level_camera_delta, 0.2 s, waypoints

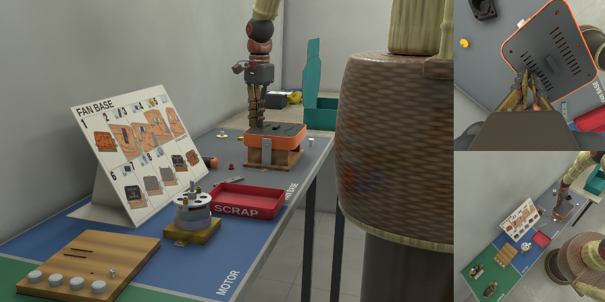R 97 296 1404, -1 100 0, 57 1 -82, 8. Base. Camera 414, 0 27 96, 100 0 0

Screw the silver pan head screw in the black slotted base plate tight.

R501502496499576500493 B500499500
